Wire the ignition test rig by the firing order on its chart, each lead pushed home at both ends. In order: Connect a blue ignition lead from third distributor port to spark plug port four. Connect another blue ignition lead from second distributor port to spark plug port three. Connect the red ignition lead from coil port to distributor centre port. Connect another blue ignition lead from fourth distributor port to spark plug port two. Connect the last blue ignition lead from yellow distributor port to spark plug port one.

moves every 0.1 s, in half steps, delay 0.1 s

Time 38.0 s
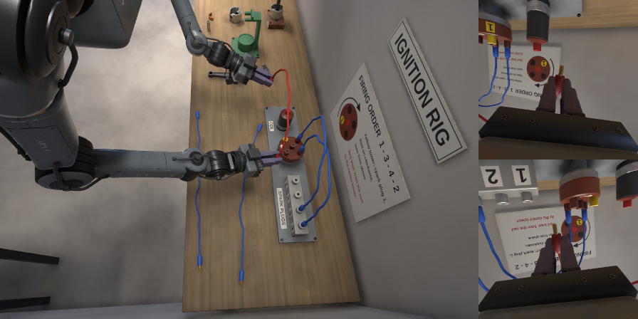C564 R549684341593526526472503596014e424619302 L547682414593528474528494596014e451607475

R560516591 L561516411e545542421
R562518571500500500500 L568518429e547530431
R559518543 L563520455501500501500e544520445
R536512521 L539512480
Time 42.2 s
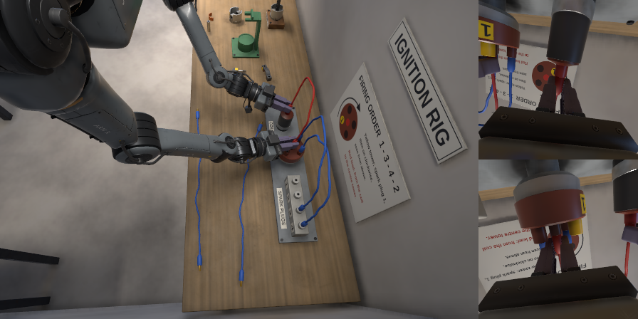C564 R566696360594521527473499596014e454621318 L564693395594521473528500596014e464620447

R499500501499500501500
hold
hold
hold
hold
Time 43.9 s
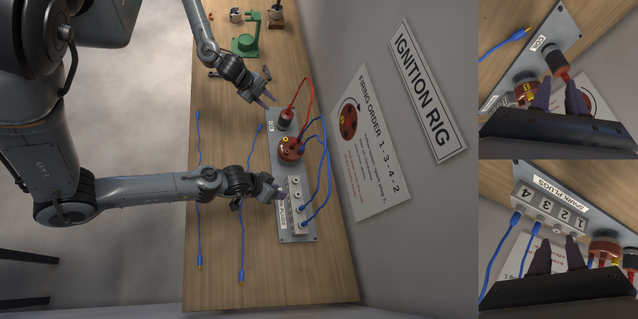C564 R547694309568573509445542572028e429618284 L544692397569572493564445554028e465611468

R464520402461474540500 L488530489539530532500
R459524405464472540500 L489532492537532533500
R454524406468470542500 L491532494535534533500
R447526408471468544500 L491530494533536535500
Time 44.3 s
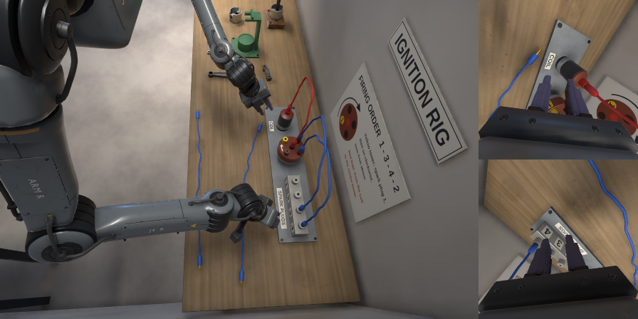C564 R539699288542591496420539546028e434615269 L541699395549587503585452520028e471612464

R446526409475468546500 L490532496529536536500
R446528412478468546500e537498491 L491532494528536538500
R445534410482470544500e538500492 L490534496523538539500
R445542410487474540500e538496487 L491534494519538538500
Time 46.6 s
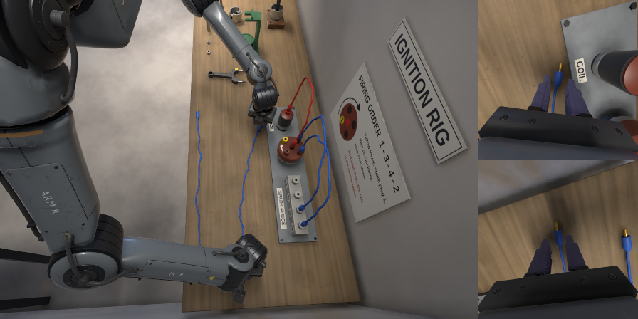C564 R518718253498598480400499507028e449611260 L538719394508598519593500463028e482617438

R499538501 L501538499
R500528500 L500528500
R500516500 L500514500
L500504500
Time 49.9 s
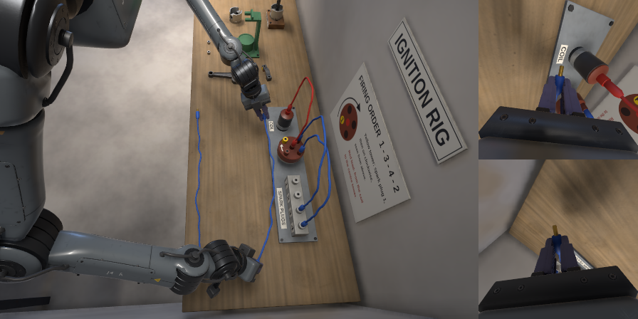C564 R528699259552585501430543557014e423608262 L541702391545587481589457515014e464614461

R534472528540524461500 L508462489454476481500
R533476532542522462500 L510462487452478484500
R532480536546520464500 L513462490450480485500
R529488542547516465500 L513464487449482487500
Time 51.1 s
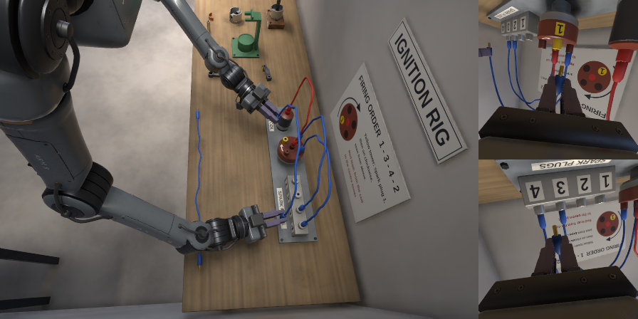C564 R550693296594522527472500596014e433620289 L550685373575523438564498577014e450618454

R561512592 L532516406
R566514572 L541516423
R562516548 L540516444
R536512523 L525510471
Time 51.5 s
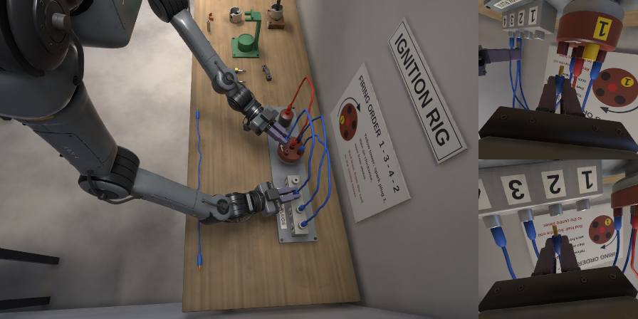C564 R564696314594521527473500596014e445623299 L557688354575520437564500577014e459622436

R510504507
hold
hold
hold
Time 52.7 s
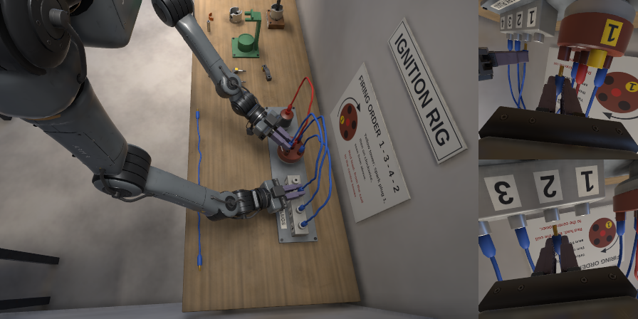C564 R567697316594522527473500596014e451623300 L559690353575521437564500577014e463622432

R501514499 L501514499
R500514500 L501512499
R500510500 L500512500
R500508500
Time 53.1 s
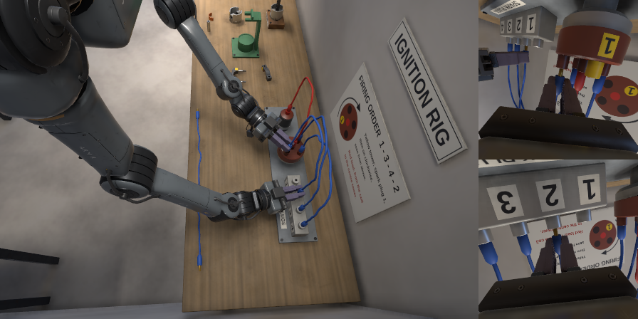C564 R567700316594521527472499596014e454623299 L559693352575521437564500577014e464622430

hold
hold
R500512500 L500512500
R500520500 L500520500
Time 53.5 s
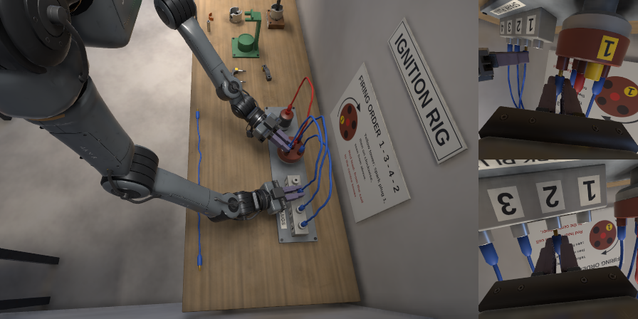C564 R567700316594521527472500596014e455622299 L559693352575521437564500577014e465622429

R500528500 L500522500
R500530500 L500526500
R500534500 L500528500
R500538500 L500530500
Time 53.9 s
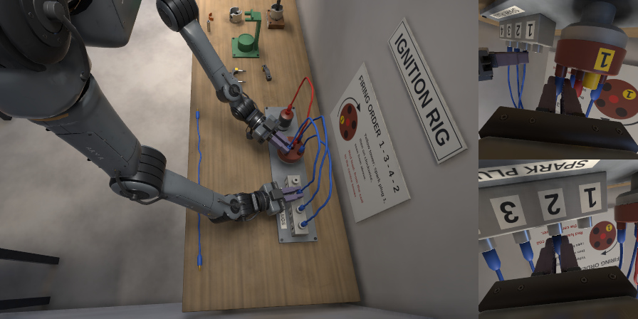C564 R567703316594519527472500596014e459622298 L559696352575519437564500577014e467622426

L500532500
L499530501
R499520501 L499520501
R500508500 L500510500
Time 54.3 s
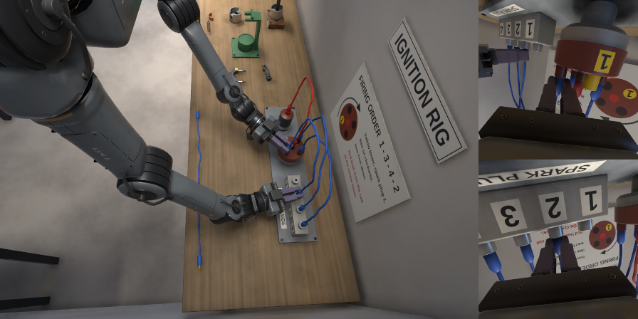C564 R567703316595517527472500596014e463621298 L559696352575516436564500576014e468622425

R500502500 L500504500
R500498500 L500500500
L499498501
R499498499
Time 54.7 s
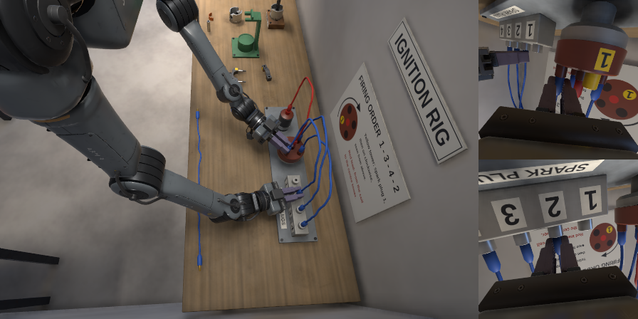C564 R567703316594521527472500596014e459623299 L559696352575520437564500577014e467622427

hold
hold
hold
hold
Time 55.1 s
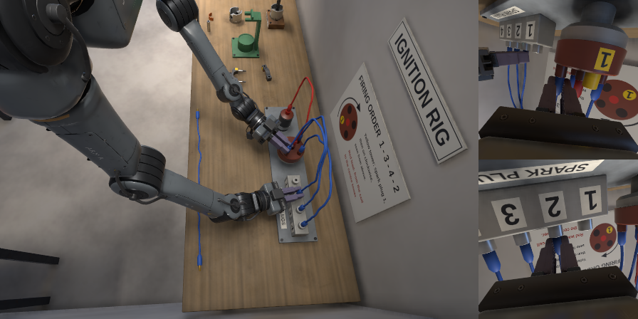C564 R567703316594521527472500596014e459622299 L559696352575520437564500577014e467622427

L499498501
R500500500500500500500 L500500500500500500500
hold
hold
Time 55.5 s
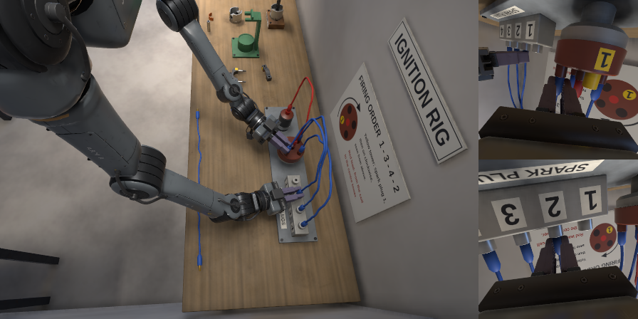C564 R567703316594521527473500596014e459622299 L559696352575520437564500577014e467622427

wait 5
R500500500500500500514 L500500500500500500514
hold
hold
hold
hold
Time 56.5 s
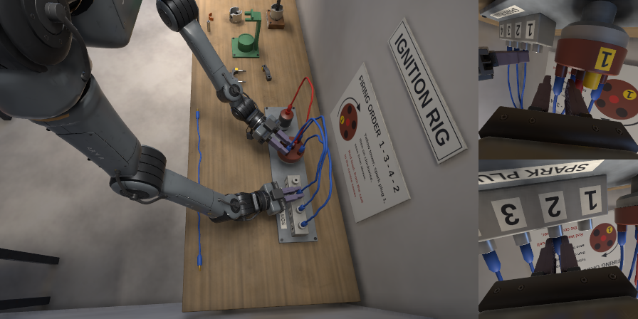C564 R567703316594521527473500596014e459622299 L559696352575520437564500577028e467622427

hold
hold
hold
R469494489500500503500 L479494519501500501500
R435486476496500504500 L453488538504500501500
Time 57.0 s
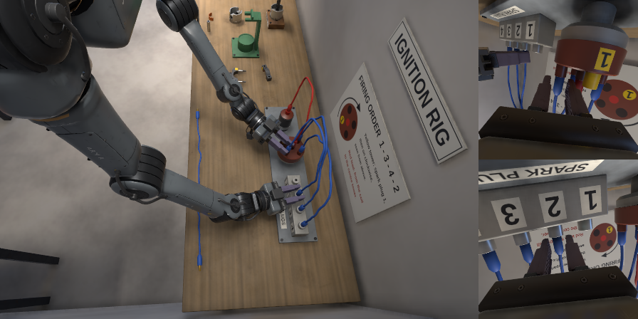C564 R567703316594521527473500596028e459622299 L559696352575520437564500577028e467622427

R409490465478498512500 L426490551514500505500
R414488453462496519500 L419488552527502509500
R433488443454494522500 L420490545538502512500
R447494440451490525500 L420496537546504516500
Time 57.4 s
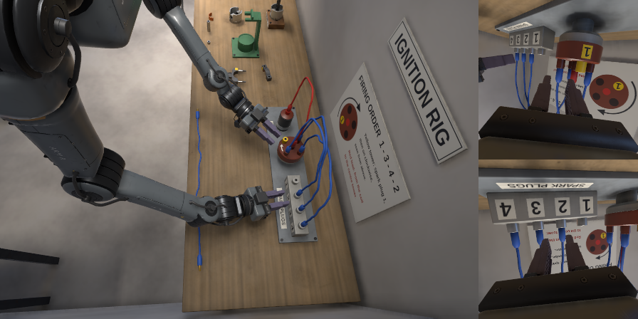C564 R551700308591534524471512595028e435621297 L546693362574531440565494576028e451621442

R449500440451488528500 L421504533547506518500
R445506444450486529500 L424512538548508519500
R437510450451482531500 L423518542550510520500
R436510454455478532500 L424518544548512522500
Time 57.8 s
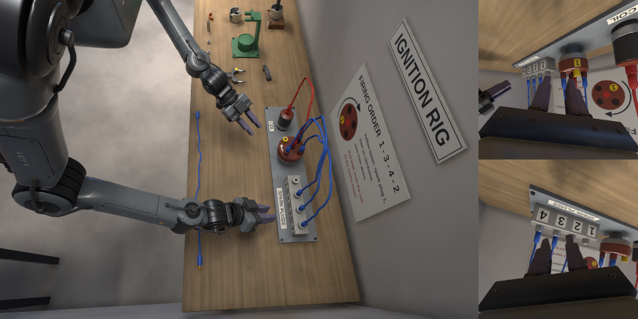C564 R538700295579559514457539581028e420616289 L528694371565559453570477568028e439616454

R434510456457476533500 L427518547546514525500
R433510457458476535500 L429520548544516526500
R431510462462474536500e482478461 L430520549544516526500
R430510460464472537500e489480459 L429520548543518528500
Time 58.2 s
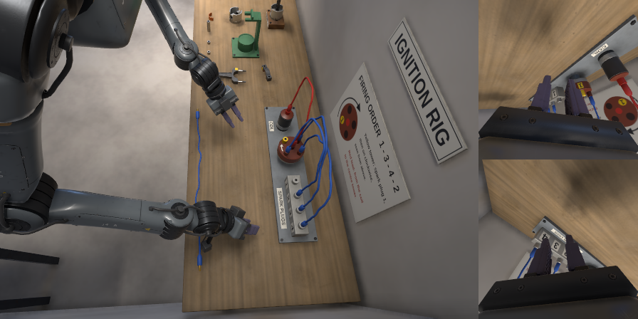C564 R523702286560580503433548556028e413611279 L511698381548583473581469549028e435613460

R429512462465468539500e498480453 L427520549540518530500
R429512462470468540500 L429522551539518532500
R430512463474468541500 L430524549537520533500
R429514462475466543500 L432526551537522533500
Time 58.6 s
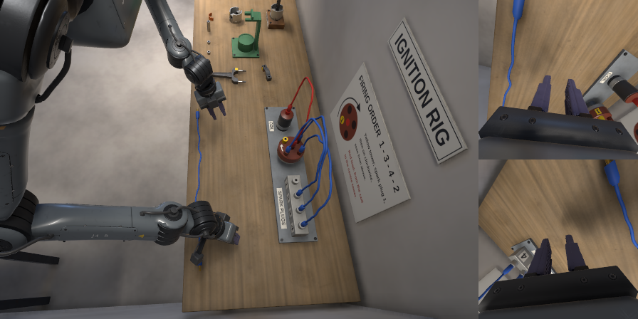C564 R507705277535593491410536526028e412606269 L495702392525597495593477528028e436612463

R426518462480466544500 L427530552532520533500
R423524459484468543500 L426536554527516532500
R429534464489478528500 L437540542519510521500
R446538473495490514500 L458540529507506510500
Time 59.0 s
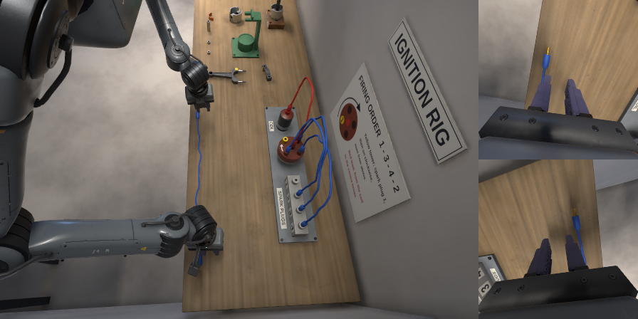C564 R491709268507598481400506498028e415604261 L479709404502598517599496510028e438612463

R469526484499496507500 L478526515
hold
L503500500
R501500501
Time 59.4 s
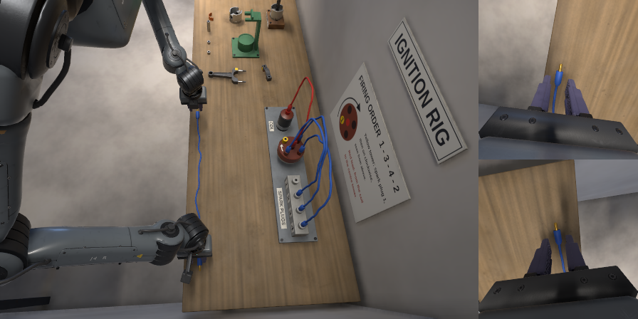C564 R483714264501598479400499492028e416603259 L473714408498598521600500507028e436612462

R499504501 L500504500
R499518501 L501518499
R501534501 L501534499
R503544503e520518514 L501542499
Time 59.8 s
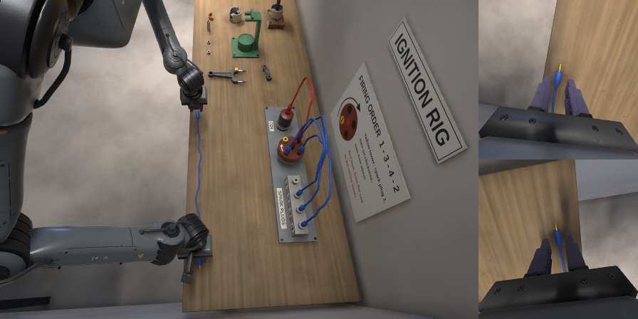C564 R483716265501598479400499492028e417603260 L473716408498598521600500507028e436613461

R501546501500498500500e520518517 L503544500
R499540501 L500538500
R500528500 L500528500
R500516500 L500516500
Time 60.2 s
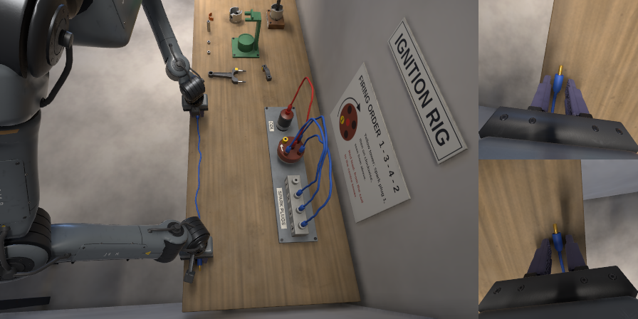C564 R483725265501598479400499492028e421607262 L473725408498598521600500507028e437615456

hold
hold
R500500500500500500472 L500500500500500500472
hold
hold
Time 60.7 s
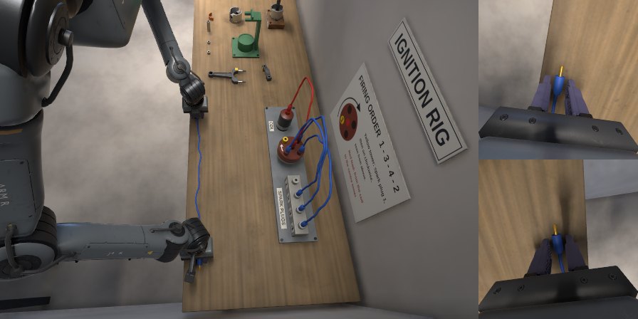C564 R483727265501598479400499492028e422608263 L473727408498598521600500507028e437615454

hold
hold
hold
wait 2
R504468501 L501476499
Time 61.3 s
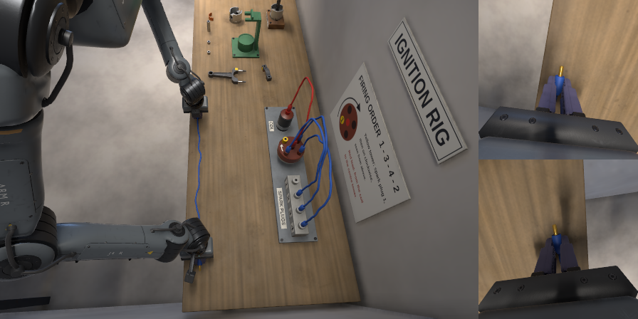C564 R483727265501598479400499492014e422608263 L473727408498598521600500507014e437615454

R513434504503502497500 L507450496
R528418508507514484500 L520432491497496494500
R541418512511526469500 L531422485491492486500
R547434518516532460500 L539426482484488476500
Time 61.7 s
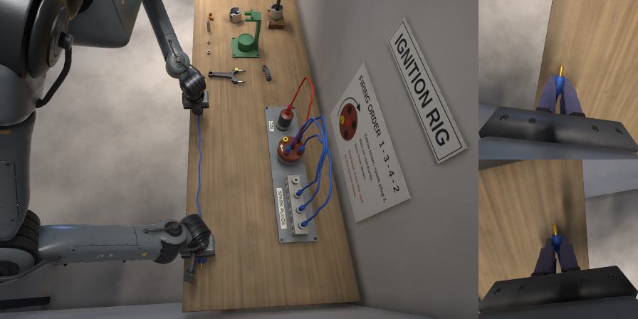C564 R487715266505598481400505496014e416604261 L476718406500598520600499509014e437613459

R548450516520534456500 L545438479477482469500
R554460516525534454500e458494532 L552446475471480467500
R555464517528534457500 L553452474470480468500
R557468519530532460500 L558458475470480468500
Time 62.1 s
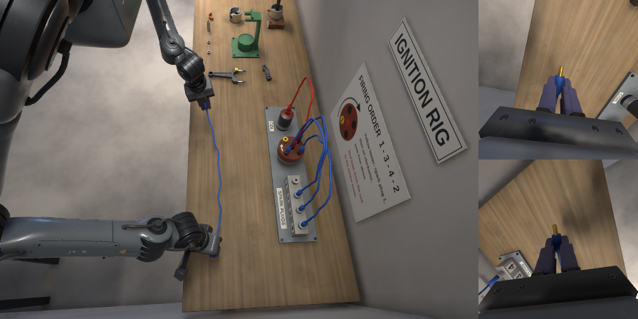C564 R498703269533594491409534524014e406600265 L485703402519598504596481522014e437609469

R560470519533530460500 L559460473467480468500
R558472520538530461500 L560462472464482471500
R558474523539528463500 L562466473463482472500
R561478523542526465500 L565468476463484472500
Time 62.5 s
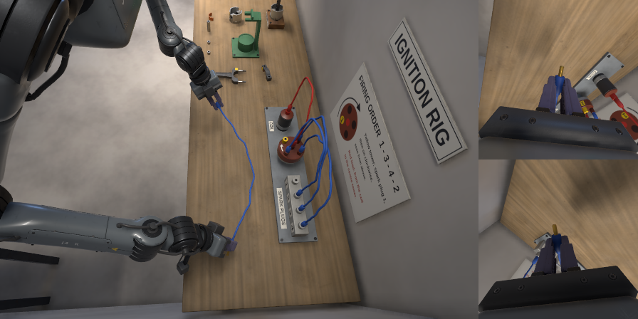C564 R510697274559581503431548554014e403602273 L498694396541590485584468543014e435606473

R563480522545522465500 L565470476463486475500
R561484523546520467500 L566474480461486477500
R563488524548518468500 L569476480459486477500
R561492529549514469500 L570482485457488478500
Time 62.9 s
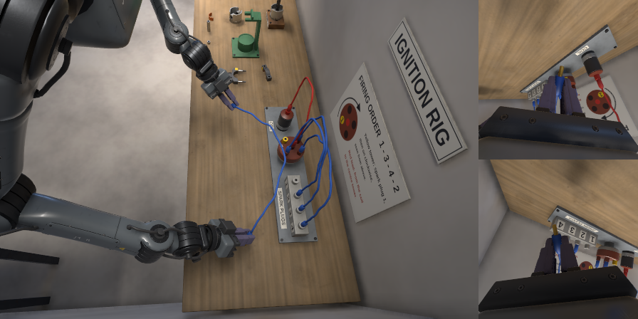C564 R524692279579560514456540580014e407608280 L513688391560573468572468562014e435605473

R560494530550512471500 L573486487456490480500
R559498540552508472500 L575490492457492481500
R558500556549506475500 L575494492457494481500
R558502575534504482500 L576498487456496482500
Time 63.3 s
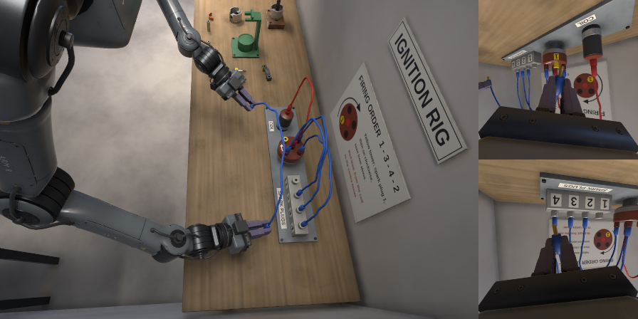C564 R537691286591532524470514595014e420616285 L529684388573549453562481576014e439608470

R557504594517502491500 L575500480457498484500
R550506604 L569502461469500486500
R544506607 L560506438481500493500
R548510602 L552512426491500497500
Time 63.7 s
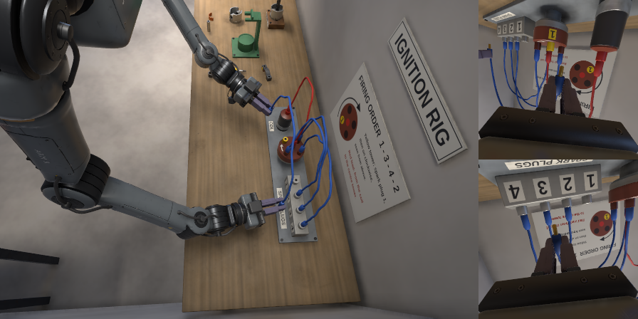C564 R550692306594520527473500596014e432621295 L545685383579524443559497581014e448615459

R557512594 L547516428
R562516574 L544516443
R557516550 L539514460
R536510523 L522510480
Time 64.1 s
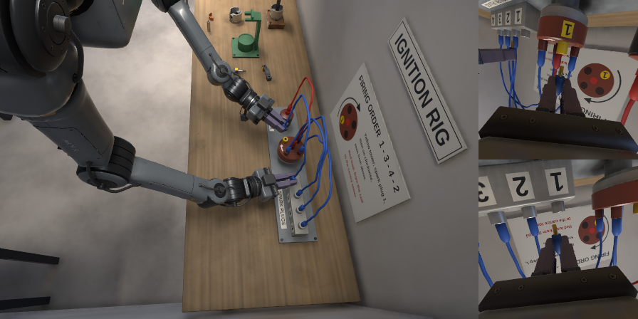C564 R562695326594520526473500596014e444623305 L556688368579520442559500581014e457621444

R510504507501498501500 L506504494
hold
hold
hold
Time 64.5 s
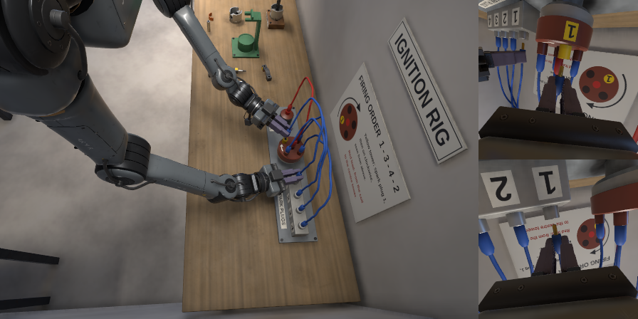C564 R566696329594521527472500596014e450623306 L558689365579521442559500581014e460621441

hold
hold
hold
hold
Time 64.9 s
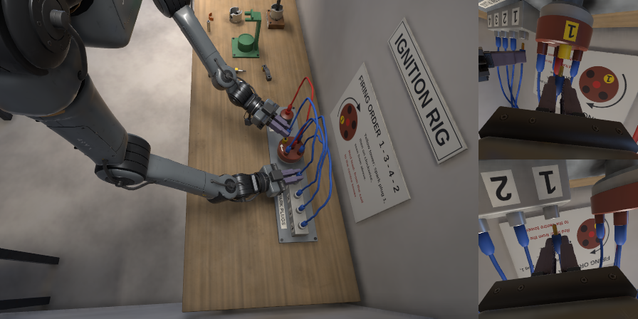C564 R566696329594520527472500596014e450623306 L559689365579521442559500581014e460621441

hold
R500504500 L501506499
R501510499 L501514499
R501514499 L501516499
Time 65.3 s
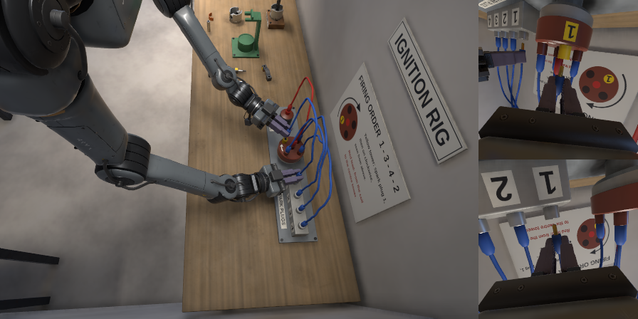C564 R566696329594520527472499596014e450623306 L559690365579521442559500581014e461621441

R501514501 L500516500
R501514501 L500514500
R500512500 L500512500500500503500
hold
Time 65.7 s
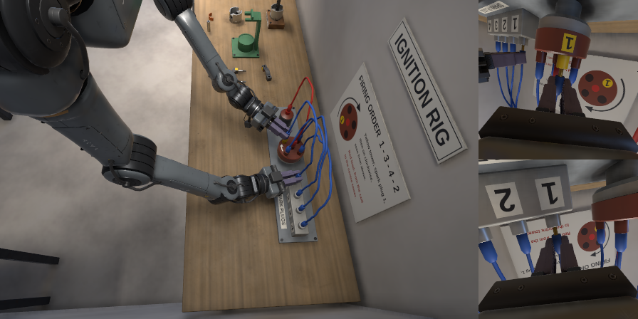C564 R567699329594520527472500596014e454623305 L559693365579520442559500581014e462622438

R500506500
hold
hold
R500512500 L500512500
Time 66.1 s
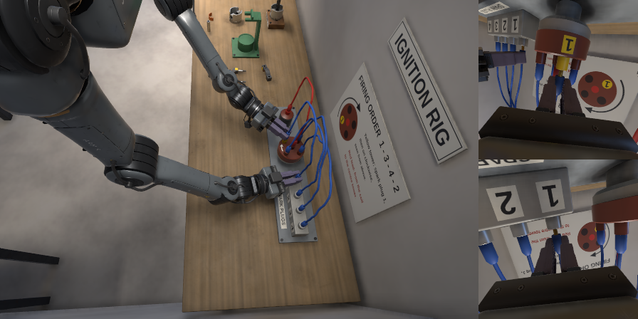C564 R567700329594520527472500596014e455623305 L559693365579521442559500581014e462622438

R500520500 L500520500
R500524500 L500524500
R500528500 L500528500
R500534500 L500532500
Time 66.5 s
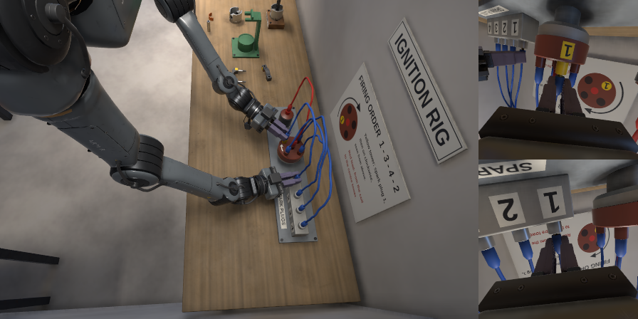C564 R567702329594519527472499596014e458622305 L559695365579520442559500581014e463622436

R500532500 L499530499
hold
hold
R499520501 L500520500
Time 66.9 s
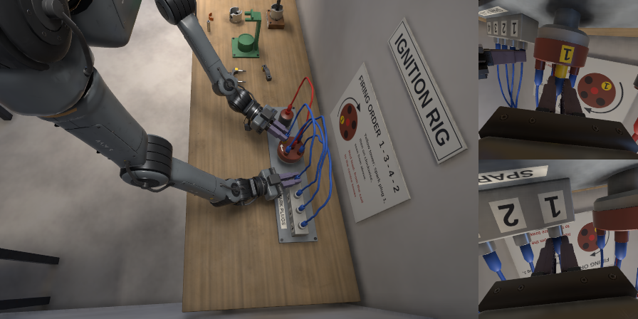C564 R567703329595515527472500596014e463621304 L559696365579517442559500581014e464622434

R499508501 L500508500
R499502501 L500502500
R499498499 L500498500
hold
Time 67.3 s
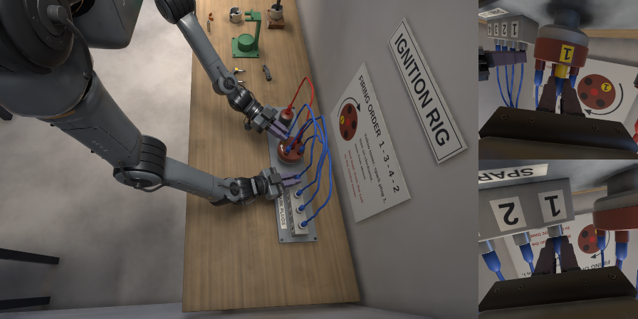C564 R567703329594519527472500596014e459623305 L559696365579520442559501581014e464622435

hold
hold
hold
hold
R500500500500500500500 L500500500500500500500
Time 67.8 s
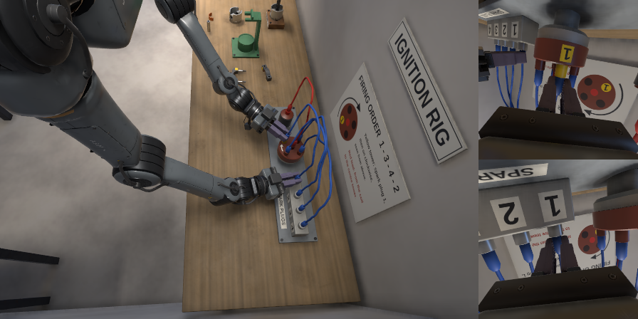C564 R567703329594520527472500596014e459622305 L559696365579521442559501581014e464622435

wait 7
R500500500500500500514 L500500500500500500514
hold
hold
hold
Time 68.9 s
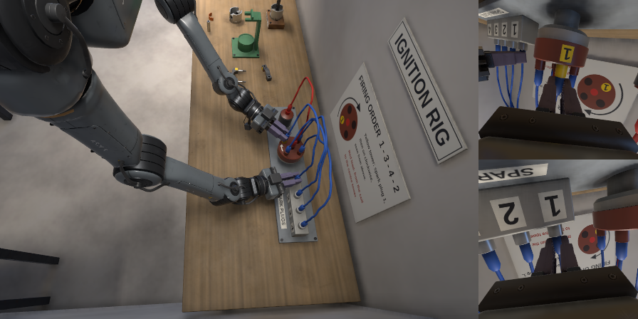C564 R567703329594519527472500596014e459622305 L559696365579520442559501581014e464622435

hold
hold
hold
hold
R476496493500500503500 L479496516501500501500
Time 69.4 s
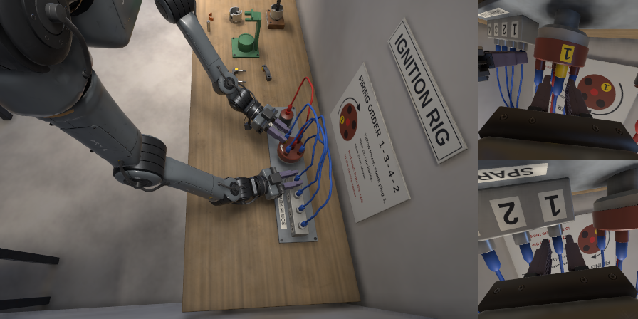C564 R567703329594519527472500596028e459622305 L559696365579520442559501581028e464622435

R447488485 L457490530
R419484480 L434484545
R416476475 L427476549
R416470475 L427472552
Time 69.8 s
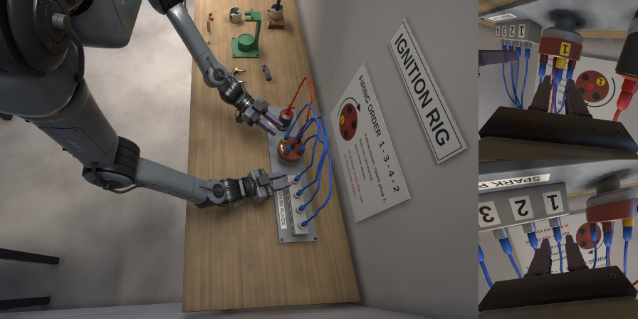C564 R554700325594521527472499596028e445623304 L549693372579522442559500581028e455621444

R416470477 L430470552
R428472480 L441472543
R447476483 L455476532
R474486489 L478486517
